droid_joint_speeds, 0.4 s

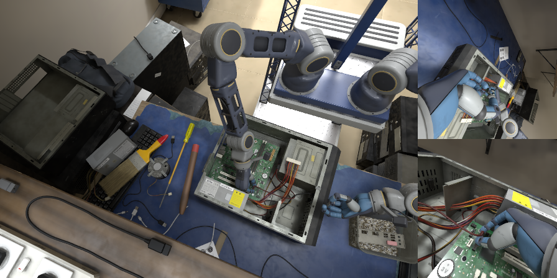R joints 57 59 45 122 -18 -15 -4, 677 -174 39, 4 50 -87, 100 -8 0, 5, tips 12 25 105, 15 47 106, 6 37 53, -8 36 47. L joints 59 56 67 118 37 23 33, 681 22 241, 4 -99 11, -49 7 87, 15, tips 14 -20 90, 14 -59 91, 5 -37 63, -8 -34 56. Torso joints 500. Camera 854 -217 959, -31 -19 -93, -36 93 -7

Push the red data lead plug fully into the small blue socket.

[-0.02, 0.03, -0.02, -0.01, 0.00, -0.02, -0.01, 1.00, 0.000, 0.004, -0.002, 0.000, -0.003, -0.003, 0.000, 0.000, 0.000, 0.000, 0.002, 0.000, 0.00, 0.00, 0.00, 0.00, 0.00, 0.00, 0.00, 0.81, 0.000, 0.000, 0.000, 0.000, 0.000, 0.000, 0.000, 0.000, 0.000, 0.000, 0.000, 0.000, 0.000]
